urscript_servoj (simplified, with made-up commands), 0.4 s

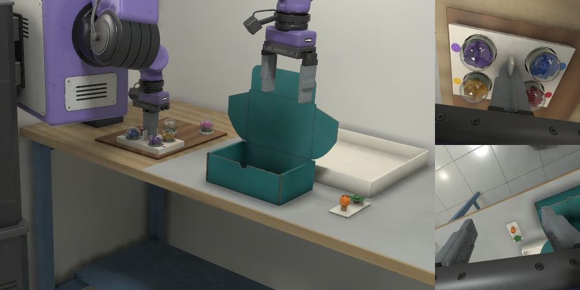R joints 170 -19 -26 126 44 -66 -22, 379 -342 304, 0 0 -100, 0 100 0, 94. L joints 127 5 1 107 -6 -22 28, 458 260 42, 0 0 -100, -26 97 0, 3. Torso joints 793. Base. Camera -554 -1283 614, 60 74 -31, 78 -62 5
right: servoj([2.9618, -0.3297, -0.4605, 2.1963, 0.7677, -1.1446, -0.3832])
right: rq_move(0)
left: servoj([2.2087, 0.0839, 0.0145, 1.8754, -0.0966, -0.3875, 0.4820])
left: rq_move(247)
set_torso([0.793])
set_base([0.000, 0.000, 0.0000])

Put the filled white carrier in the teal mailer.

right: servoj([2.9635, -0.3298, -0.4612, 2.1982, 0.7674, -1.1441, -0.3845])
left: servoj([2.3005, 0.0874, 0.0139, 1.9197, -0.0796, -0.4426, 0.4933])
left: rq_move(254)
